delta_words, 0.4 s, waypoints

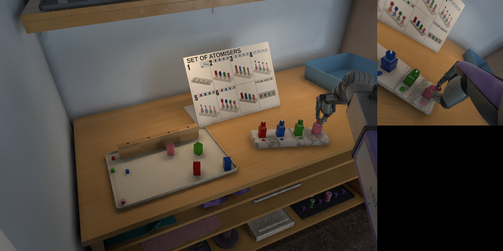R 464 572 826, -1 100 0, -3 0 100, 4, tips 16 33 122, 16 65 123, 5 38 90, -9 33 81, -18 33 72. Base. Camera 1466, -3 57 82, 100 5 0

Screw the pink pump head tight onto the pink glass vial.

R left 1 up 1 close 2t485503500i514497500r500500500l500500500
